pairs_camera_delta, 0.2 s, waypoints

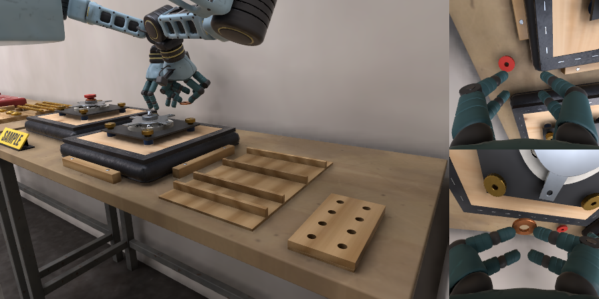R -96 -137 905, 23 73 65, -89 -10 43, 22, tips 19 -18 109, 19 20 109, -19 13 106, -19 -13 106. L -208 -152 1077, 2 96 29, -74 21 -65, 49, tips 18 33 131, 19 -33 131, -19 -33 131, -19 33 131. Base. Camera 255, -3 -95 -30

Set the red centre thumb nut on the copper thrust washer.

R: position x=-56 y=-7 z=-47 rotation rx=-0.6 ry=+0.0 rz=+0.2 grip=-15 thumb thumb_x=+0 thumb_y=+6 thumb_z=-3 index index_x=+0 index_y=-8 index_z=-4 middle middle_x=+0 middle_y=-2 middle_z=-1 ring ring_x=+0 ring_y=+1 ring_z=+0 | L: position x=+31 y=+18 z=+25 rotation rx=+0.8 ry=-0.3 rz=-0.7 grip=+1 thumb thumb_x=+0 thumb_y=+0 thumb_z=+0 index index_x=+0 index_y=+0 index_z=+0 middle middle_x=+0 middle_y=+0 middle_z=+1 ring ring_x=+0 ring_y=+0 ring_z=+0 | base forward=+0 left=+0 turn_left=+0.0
